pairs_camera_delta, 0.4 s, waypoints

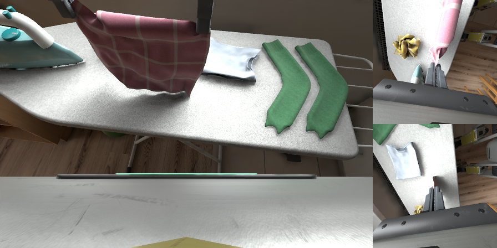R 27 -157 275, 0 41 91, -14 90 -41, 2. L -191 -187 284, 0 41 91, -14 90 -40, 2. Base. Head 0 66. Camera 1274, 0 -41 -91

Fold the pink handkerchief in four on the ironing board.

R: position x=-24 y=+0 z=+0 rotation rx=+0.0 ry=-1.5 rz=-3.5 grip=-2 | L: position x=-25 y=+12 z=-5 rotation rx=+0.1 ry=-1.4 rz=-3.4 grip=-1 | base forward=+0 left=+0 turn_left=-3.7
